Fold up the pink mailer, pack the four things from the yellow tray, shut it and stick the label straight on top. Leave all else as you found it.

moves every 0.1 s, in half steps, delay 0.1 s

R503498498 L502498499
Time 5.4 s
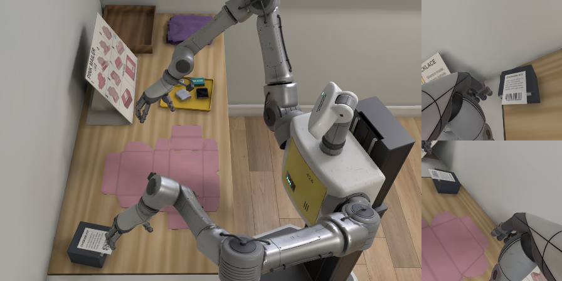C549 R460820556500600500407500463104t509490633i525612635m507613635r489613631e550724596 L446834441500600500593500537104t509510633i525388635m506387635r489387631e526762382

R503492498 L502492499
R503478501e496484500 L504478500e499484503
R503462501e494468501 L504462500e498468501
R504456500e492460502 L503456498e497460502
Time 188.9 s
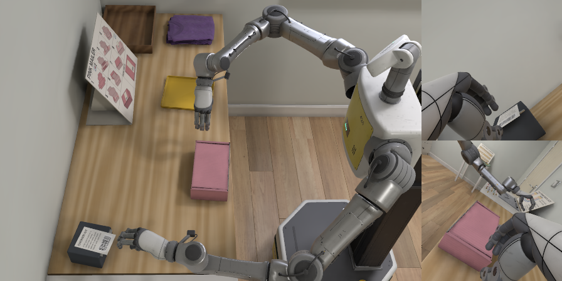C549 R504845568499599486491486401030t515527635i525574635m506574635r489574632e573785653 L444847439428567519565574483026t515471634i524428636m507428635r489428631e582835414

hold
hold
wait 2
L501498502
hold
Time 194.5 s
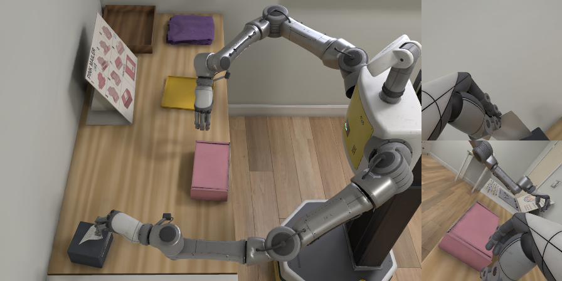C549 R504845568499599486491486401030t515527635i525574635m506574635r489574632e573785654 L425830444428567519565574483000t517458634i525448635m506444634r489451630e563819426

Lt500484494i498506497
L510496505t499485494
L532496530501498502500t499485494
L557498554499496503500t499484494
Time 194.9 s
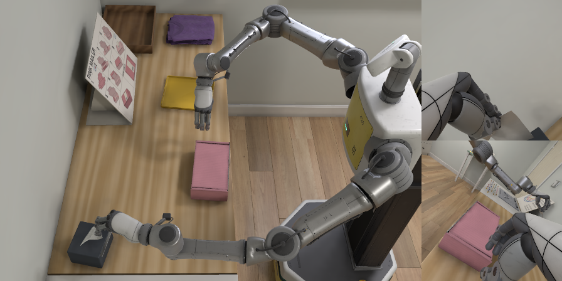C549 R504845568499599486491486401030t515527635i525574635m506574635r489574632e573785654 L425830445428567519565574483000t517458634i524448635m506444634r489451630e564819425

L571498567500496504500t499484494
L572500568502496503500t499484494e535512458
L570502569501496502500t499484495e526502466
L570500569501498502500t499484495m500504498e521506478
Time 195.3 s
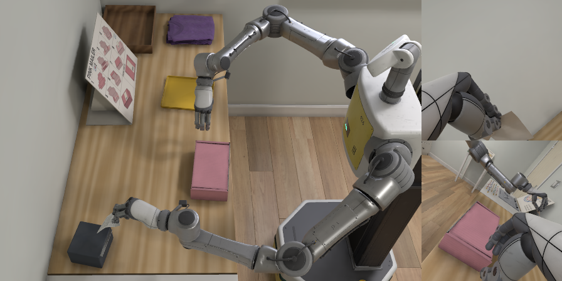C549 R505845568499599486491486401030t515527635i525574635m506574635r489574632e573785654 L439830458426565516564576485000t517458634i524448635m506444634r489451630e573823414

L570500569501498502500t499484494i499505498e516510488
L568500569499496503500t498484494e511512495
L569502571499496503500t498484494e508516502
L569502571501496502500t498484494e505520509
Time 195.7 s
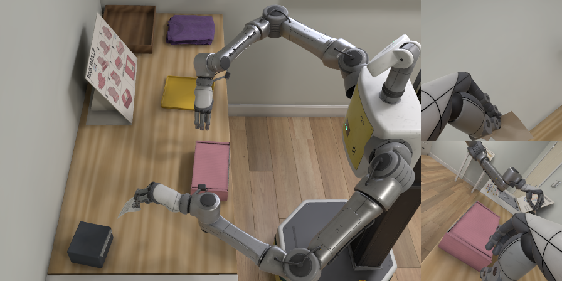C549 R505845568499599486491486401030t515527635i525574635m506574635r489574632e573785653 L454831473424564514563577488000t517458634i524448635m506444634r489451630e577825409

L568500569501496502500t498484494e504524514
L568500569499496503500t498484494e502526522
L570502569499496503500t498484494e501530528
L569500571502496503500t498484494m500505498e498532532
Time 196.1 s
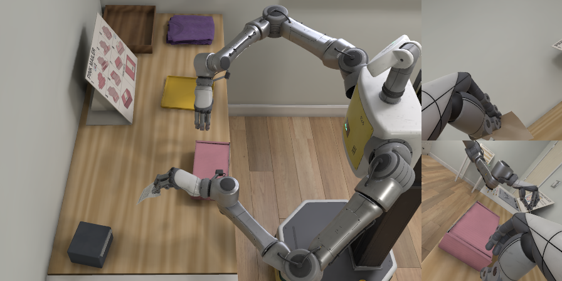C549 R504845568499599486491486401030t515527635i525574635m506574635r489574632e573785653 L469831487423562512562578490000t517458634i524448635m506444634r489451630e579830411

L568500569t498484494
L568502569499496503500t497484494
L569502568499496503500t497484494
L569500568499496503500t497484494e495534553
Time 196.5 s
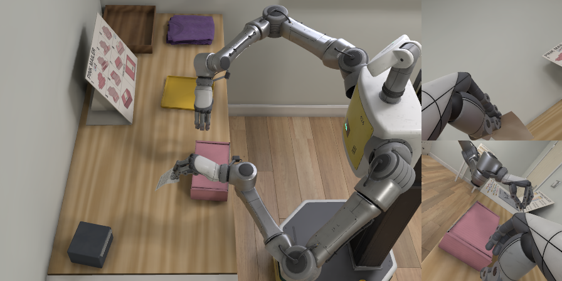C549 R504845568499599486491486401030t515527635i525574635m506574635r489574632e573785653 L483832503421561510560579492000t517458634i524448635m507445634r489451630e579837419

L568500569499496503500t497484494i499505498e494530555
L568502569501496502500t497484494e495532561
L569502568501496502500t497484494e498534567
L569502568499496503500t497484494i499504498m499505497e500534570
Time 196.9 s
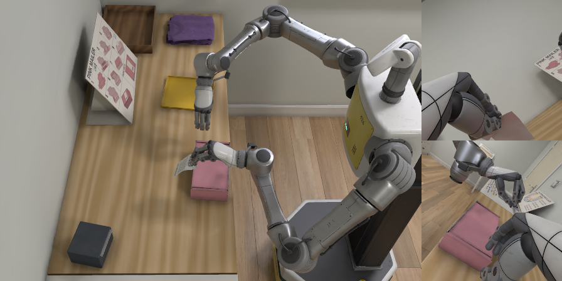C549 R504845568499599486491486401030t515527635i525574635m506574635r489574632e573785653 L498832518420559508559581494000t517458634i524448635m507445634r489451630e579845430

L569500568499496503500t497484494e503532573
L565500564501496502500t497484494e503528571
L539500537501496502500t497484494
L513500511t496484494
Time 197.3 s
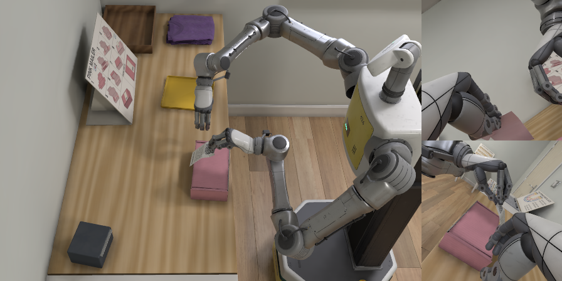C549 R504845568499599486491486401030t515527635i525574635m506574635r489574632e573785653 L513833532418558505557582496000t517458634i524448635m506445634r489451630e579852446

Lt496484494
Lt496484494
Lt496484494
Lt496484494
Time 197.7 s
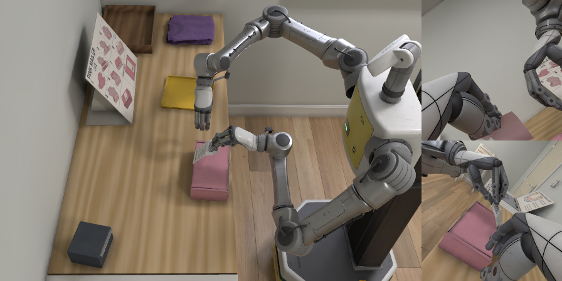C549 R504845568499599486491486401030t515527635i525574635m506574635r489574632e573785653 L514833534418557504557582497000t517458634i524448635m506445634r489451630e580853448

Lt496484494
L499500498t496484494
L498500497t496484494
Lt495484494
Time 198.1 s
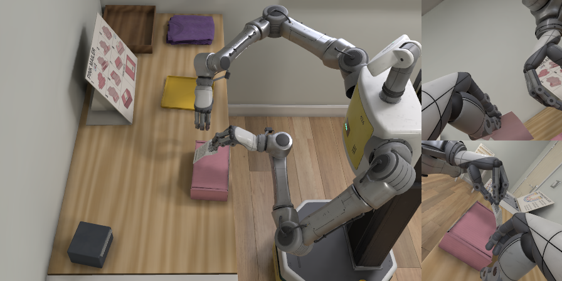C549 R504845568499599486491486401030t515527635i525574635m506574635r489574632e573785653 L514833534418557504557582497000t517458634i524448635m506445634r489451630e580853448

Lt495484494
Lt495484494
L506504499504498500500t495484494i500503499
L516516500516490500500t495484494
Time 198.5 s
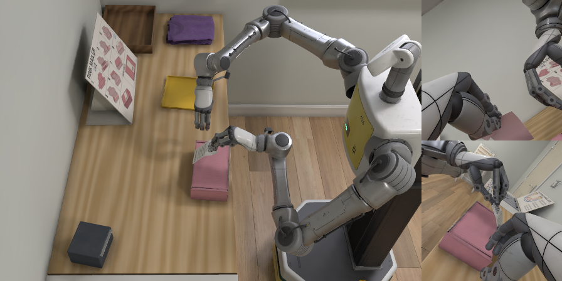C549 R504845568499599486491486401030t515527635i525574635m506574635r489574632e573785653 L514833534418557504557582497000t517458634i524448635m506445634r489451630e580853448

L519522500521488499500t495485494
L512522500513492499500t495485494i499504498
R500500477504500500500 L508520498t494485494
R497506434515500498500 L514520496t494485494e509504495
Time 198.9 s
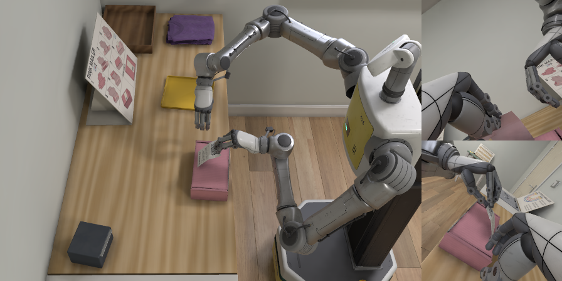C549 R504845568499599486491486401030t515527635i525574635m506574635r489574632e573785653 L517838534418558505558581510000t517458634i525447635m506445634r489451630e585858452

R493510401521500499500 L518522496501500497500t494485494
R493512389521500499500 L520524495500500496500t494485494
R497514392514500501500e441502419 L520524497t494485494
R499518395e449506421 L518526499501500497500t494485494i499503499e513508494
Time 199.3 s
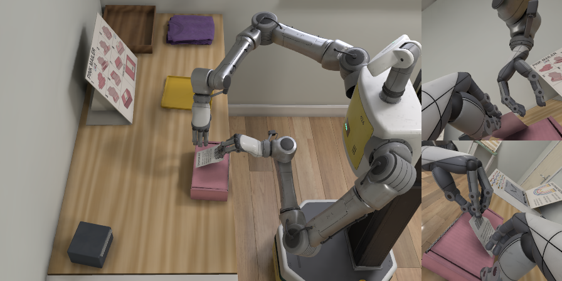C549 R503848548501600500491500400030t515527635i525574635m506574635r489574632e561785641 L520843534419559505559580510000t517458634i525448635m506445634r489451630e588860451

R503516416 L516528500500500496500t494485494
R502508457 L511528498t494485494
L509520499501500497500t494485494
R503498501 Lt494485494i499504498m500505497
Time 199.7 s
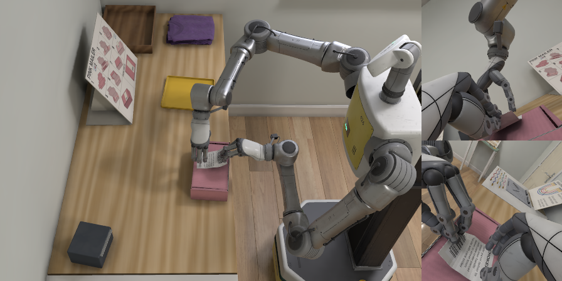C549 R502851535500600502491502400030t515527635i525574635m506574635r489574632e554786629 L523850534421561505561579510000t517458633i525447635m506445634r489451630e591862450

R504498500500500500500 Lt494485495
Lt494485494
Lt494485495
Lt494485495
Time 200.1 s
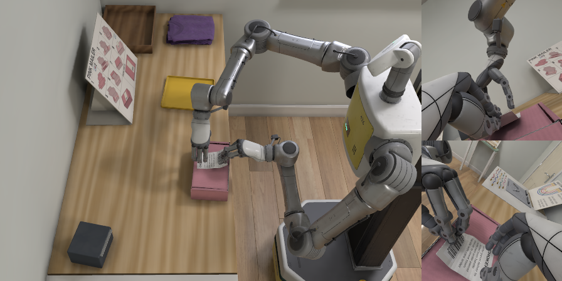C549 R503851535500600502491502400030t515527635i525574635m506574635r489574632e554786629 L523850534421561505562578510000t517458634i525447635m507445633r489451631e592862450

R502500499 Lt494485495m499504498r500501499
R500514500 Lt494485494
R500528500 Lt494485494
R502530499 Lt494485494
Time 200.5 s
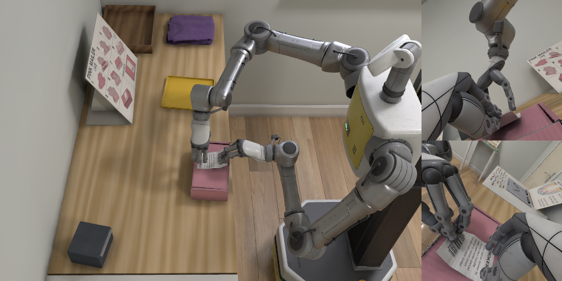C549 R502853535500600502491502400030t515527635i525574635m506574635r489574632e554786628 L523850534421561506562578510000t517458634i525447635m506445633r489451630e592862450

R502522499 Lt494485495m500505498
R503510501 Lt494485495
R503510501 Lt494485495r500499500
Lt494485494
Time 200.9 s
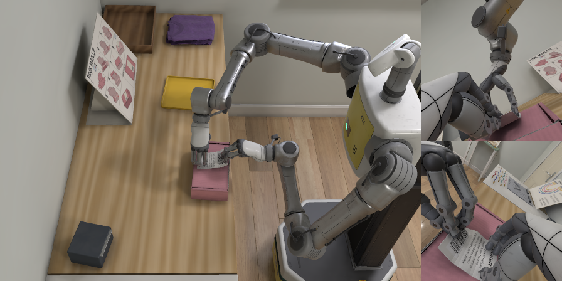C549 R502856535500600501491501400030t515527635i525574635m506574635r489574632e554789628 L523850534421561505561578510000t517458634i525447635m506445634r489451630e592862450

Rt500501499 Lt494485494
Lt495488495i499503499m500504498
R503512501 Lt498495499i500501500m500501499
R503516501 Lt500500501i500499500m500499500
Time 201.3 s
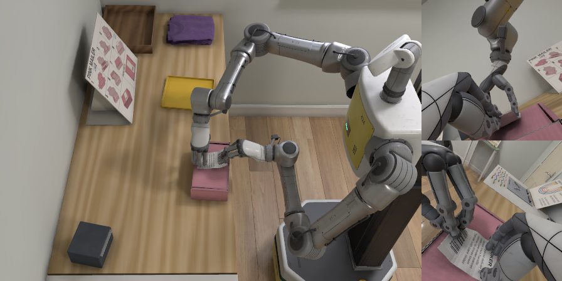C549 R502856535500600501491501400030t515527634i525573635m506573635r489574632e554789628 L523850534421561505562578510000t517459634i525447635m507445634r489450630e592862450

Rt500503500i500499500 L499496498498500497500t500501500
Rt500507499i500497500m500500501 L497496499499500491500i500499500m500499500r500499500
Rt501512498i500495499m500498500 L495496499500500484500t500501499i500497501m500498500r500498500
Rt501513497i500494499 L495496499500500477500t500502499i501494502m500497500r500496500
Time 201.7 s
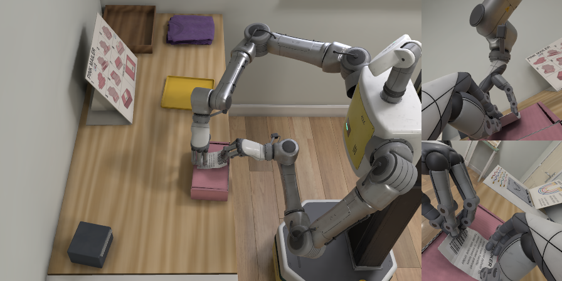C549 R502856534500600501491501400028t515528634i525573635m506572634r489574632e554789628 L523850534424565505565575510000t517461634i524448635m507444634r489450630e591862451

Rt500508498i500496499 L497496499498500473500t499505500i500493500m500493501r500491501e489496516
Rt499500500i500498500 L499498498498500473500t498511500i500486501m500490501r500486501
Rt498489503i500504502m500504502 L499500498498500473500t498515500i500484500m500488501r500483501
Rm500505502 L500500500498500473500t498514500i500487500
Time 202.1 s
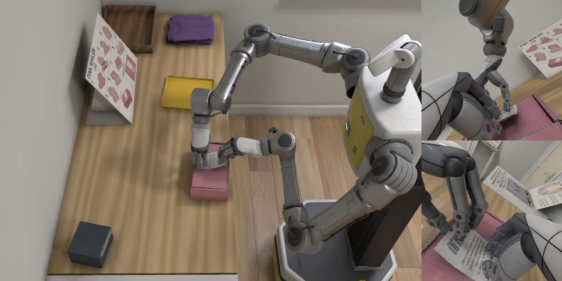C549 R502856534500600500491500400017t517538632i525571634m506570634r489574632e554790628 L522851533438579504579561509015t516467634i524438636m507435635r489438631e590862454

Rt498489502i500505501 L503498501500500484500t498511499r500492500
Rt498492501i500505501m500505502 Lt498510500r500497500
Rt498491501m501505502 Lm500499500
Ri500505501m501505502 Lt499503501
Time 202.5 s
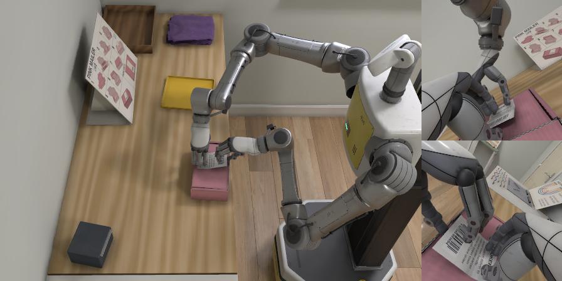C549 R502856534500600500491500400025t515531633i525572635m506572634r489574632e554789628 L522851534446584504584553508033t514477633i524429636m507429635r489428631e589862457

Rt499493501m501505502 Lt501494501
Rt499494501 Lt501492501
Ri500505501m500505502 Lt501493500
R503510501t499492502i500507502m500507503r500501500 L511496495
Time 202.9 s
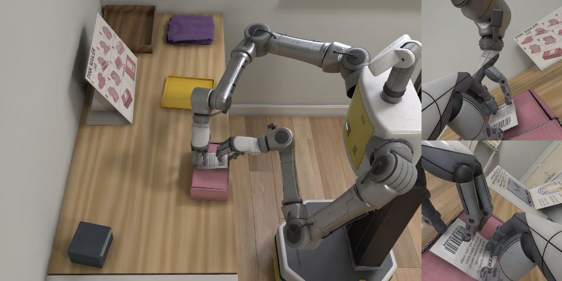C549 R502856534500600501491501400029t515528634i525573635m507573634r489574632e554789628 L523851534446584504584553508029t515474634i524429636m507428635r489428631e589862457

R504494502m500508503 L545486489500502500500e509506492
R514482501t499493501i501507501 L565478472498504501500t500499500e516508476
R545484496t500501500i501501500m500506502 L549478442499510505500t500499500e519502435
R562496495t501505499i500497499m500498499 L523480415498516508500e522490390
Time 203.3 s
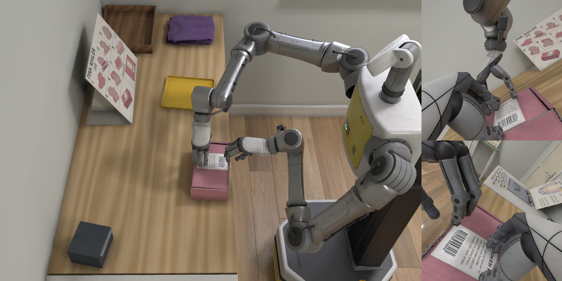C549 R504854535500600501491501400043t513520635i525580637m507580637r489575632e554788629 L532848530446584505584554506027t515471634i524429636m507428635r489428631e591863455

R544520495i500496499m500495498 L506484403496518509500e526478369
R517530497 L496486402496518509500e533466363
R504520500 L494488405498518508500e541454360
R504510502i500499500 L494486405499518510500e551442361
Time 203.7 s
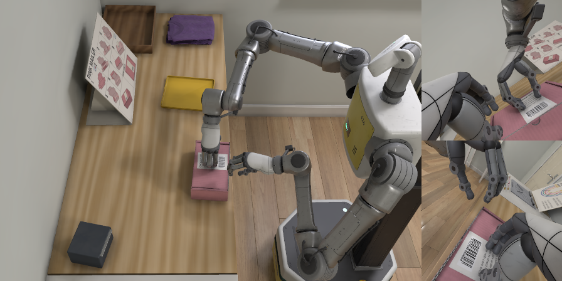C549 R512856534499600501491501400035t514525635i525576635m506576635r489575632e556789632 L532844509441580511580560493026t515471634i524429636m507428635r489428631e597859429

R504494502t500502500 L496488404497518511500e563434365
R515480502m500499501 L496488404496518509500e567422372
R544480499 L497486406496518509500e575414384
R562496498 L498486419499516510500e571422410
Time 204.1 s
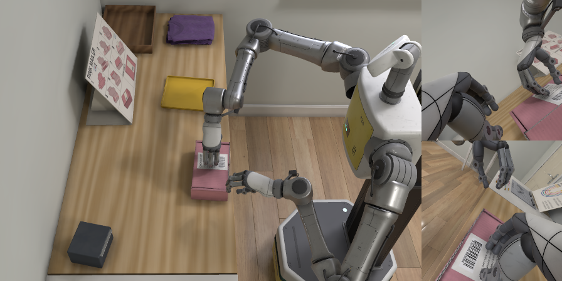C549 R514854534500600501491501400032t515526635i525575635m506575636r489575632e556787633 L531842489438576518574565481026t515471634i524429636m507428635r489428631e610844399

R544522499 L500490453
R516534500
R503524501
R501508506i500501500
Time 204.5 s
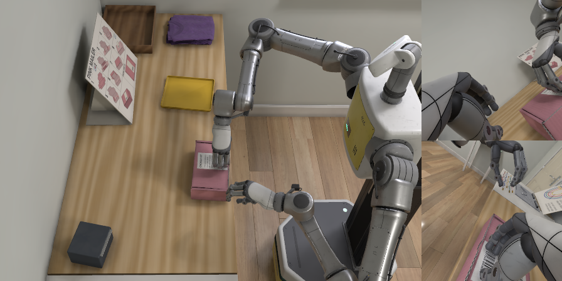C549 R522856533500600501491501400031t515526634i525574635m506573635r489575632e558789636 L530840480436574521570567477026t515471634i524429636m507428635r489428631e620834387

R500484504m500502501
R502456511m500502501e502466508
R507438526496504500500m500501500
R511438549492508502500
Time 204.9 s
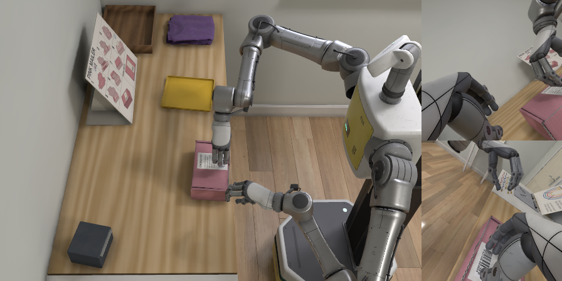C549 R521851535500600501490501400032t515527635i525575635m506575636r489575632e559786637 L530840480436574521571567477026t515471634i524429636m507428635r489428631e620834387

R516450577488512503500
R519460596485516502500
R520462602483516503500
R519462601483516503500
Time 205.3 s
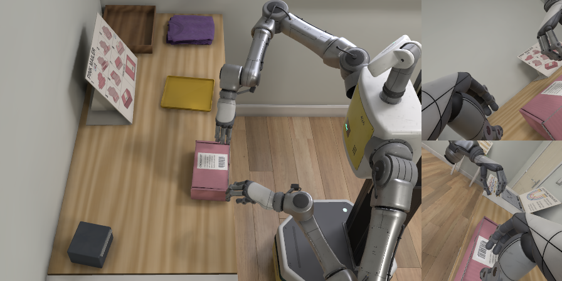C549 R525840552497600491480491402032t515527635i525575635m506576636r489575632e572779653 L530840481436574521571567477026t515471634i524429636m507428635r489428631e620834387

R518462599482518501500e600462568
R517468586485516502500e586460548
R511482549e548480525
L502500499
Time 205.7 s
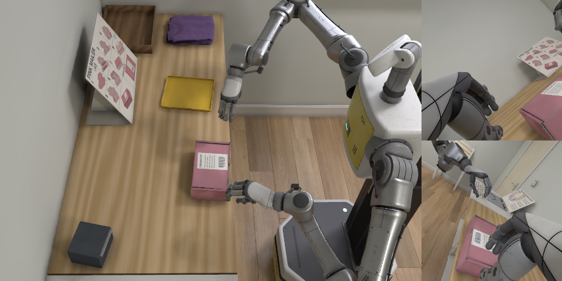C549 R528833571493598480470479407032t515527635i525575635m506576636r489575632e593771668 L530840481436574521571567477026t515471634i524429636m507428635r489428631e620834387

hold
hold
hold
hold
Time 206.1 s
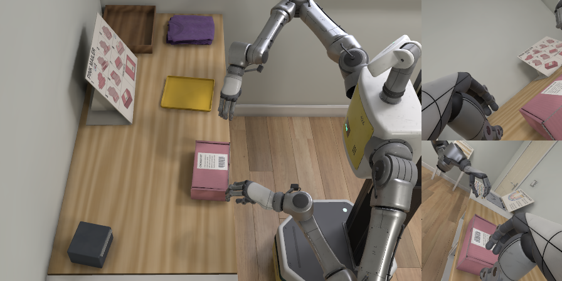C549 R528833571493598480470479407032t515527635i525575635m506576636r489575632e595771668 L530840481436574521571567477026t515471634i524429636m507428635r489428631e620834387

hold
hold
hold
hold
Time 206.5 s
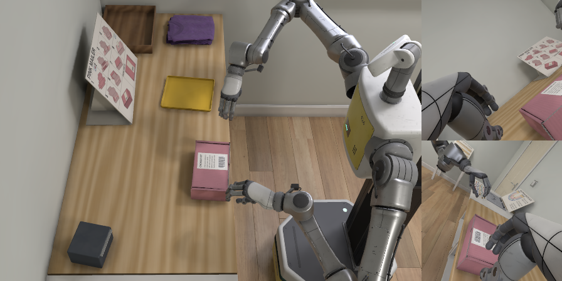C549 R528833571493598481470479407032t515527635i525575635m506576636r489575632e595771668 L530840481436574521571567477026t515471634i524429636m507428635r489428631e620834387

hold
hold
hold
hold
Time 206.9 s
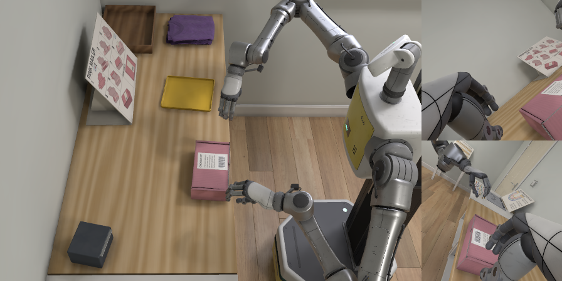C549 R528833571493598481470479407032t515527635i525575635m506576636r489575632e595771668 L530840481436574521571567477026t515471634i524429636m507428635r489428631e620834387

done
